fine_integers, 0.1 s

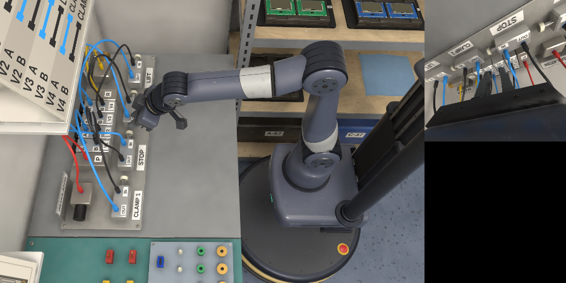R 606 -36 128, 57 -10 -81, 18 98 0, 23. Base. Camera 426 545 1073, -4 -48 -88, -100 1 4
60584,-3577,12835,2236,25109,-715,2321,0,0,0

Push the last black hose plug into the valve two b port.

56413,-1029,14965,3078,24676,-1015,2321,-7,3,-1
